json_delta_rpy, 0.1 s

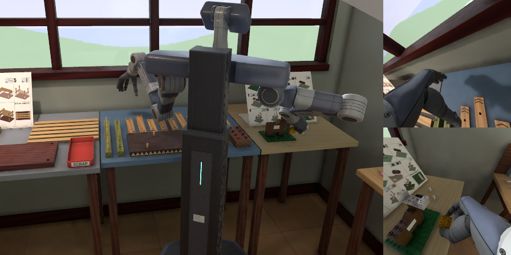R 396 -307 91, 49 30 -82, 52 -85 -1, 15, tips 15 26 124, 15 67 125, 6 45 62, -10 43 56, -22 42 50. L 433 580 167, 0 0 -100, -50 -87 0, 96, tips 15 12 123, 21 -106 124, 4 -106 125, -13 -107 122, -28 -104 102. Base. Camera -1363 -300 804, 88 25 -39, 29 -96 3

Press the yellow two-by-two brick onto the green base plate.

{"right": {"position": {"x": 12.7, "y": -9.5, "z": -4.1}, "rotation": {"roll": 0.2, "pitch": 0.5, "yaw": -0.7}, "grip": 0.00}}
